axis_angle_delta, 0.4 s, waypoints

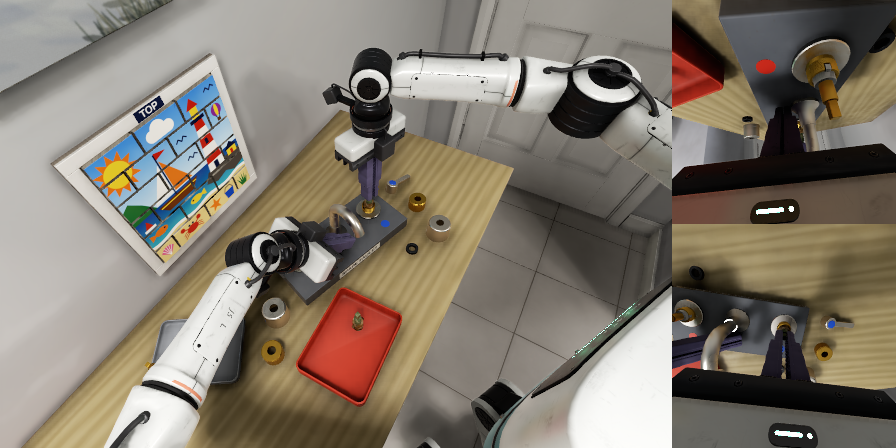R 573 -16 91, -1 0 -100, 14 -99 0, 6. L 524 76 45, 18 -71 -68, 97 23 1, 2. Base. Camera 174 281 660, 52 -28 -81, -54 -84 -6

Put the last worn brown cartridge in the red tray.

right position: 0.1 0.2 5.4; rotation: -0.24 -0.88 0.41 0.4; gripper: 0.0
left position: -0.4 0.5 -2.5; rotation: 0.86 0.51 -0.02 3.0; gripper: 0.6
base: 0.0 0.0 0.0
